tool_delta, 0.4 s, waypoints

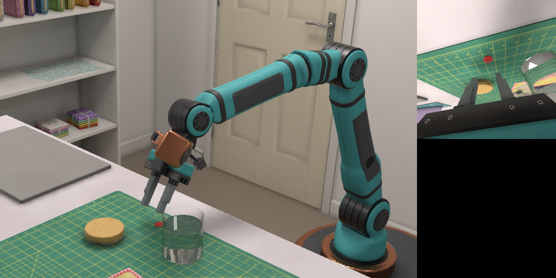R -103 726 1316, -36 84 -40, 75 0 -66, 40. Camera 783, 1 39 92, 100 -4 0

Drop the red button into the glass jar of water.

R526509490498501498500
